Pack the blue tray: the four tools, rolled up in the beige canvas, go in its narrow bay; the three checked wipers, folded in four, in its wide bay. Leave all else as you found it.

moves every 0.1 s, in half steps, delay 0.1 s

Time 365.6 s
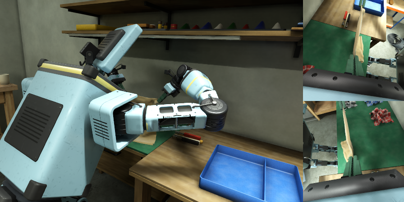C516 R510575508447579529548500588003e556558423 L461575535553580470451500413002e365563571

R528552547491500484500 L525552550509500516500
R527552547492502482500 L525552550511500515500
R528552547492502482500e492498549 L525552548511500515500
R528552547491500484500e491498550 L525554548509500516500
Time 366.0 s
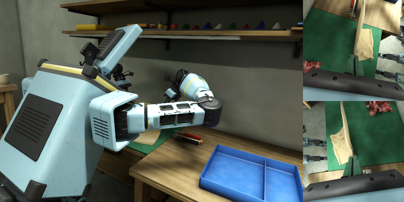C516 R517586519457587524549500587003e554558434 L467586547543587476451500413002e373565571

R528552547491500484500e489504550 L525552548509498516500
R528554545493500483500e487502551 L524552546511498515500
R528554545493500483500e485506552 L525552548511500515500
R528552545490500482500e481504553 L525554548509500516500
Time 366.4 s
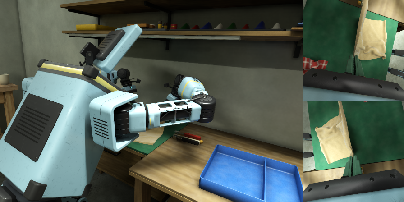C516 R523598529468593518548500588003e552559445 L473598557532593482451500413002e382566570

R528554545490502482500 L524554546510500518500
R528552545492502482500 L522552547511500517500
R527554543493500483500 L523554545511500515500
R527552543494500485500 L523554545510500513500
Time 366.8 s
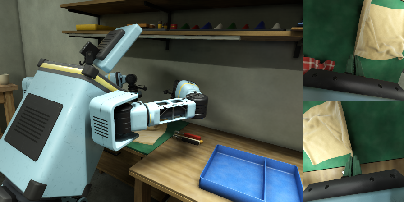C516 R529610540480597511549500587003e546562458 L478610568519597488451499413002e393568567

R525554539493500488500 L521552543509500511500
R522550536495500487500 L519550540507500510500e545506483
R520542533495500489500 L517544534507500510500
R517536525496500491500 L514534529506498508500
